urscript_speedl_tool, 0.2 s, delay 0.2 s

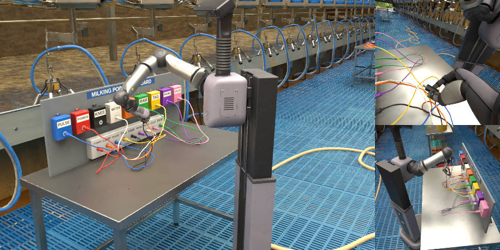R -216 521 1752, -7 78 62, 99 12 -3, 1, tips 14 31 104, 13 52 105, 5 38 53, -8 35 47. Base. Camera 1530, 0 30 95, 100 0 0

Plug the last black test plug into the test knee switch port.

speedl(in_tool([-0.020, -0.207, 0.035, 0.77, -0.21, -0.84]), a=5)
rq_move(255)
set_thumb([0.000, 0.000, 0.000])
set_index([0.000, 0.000, 0.000])
set_middle([0.000, 0.000, 0.000])
set_ring([0.000, 0.000, 0.000])
set_base([0.000, 0.000, 0.00])
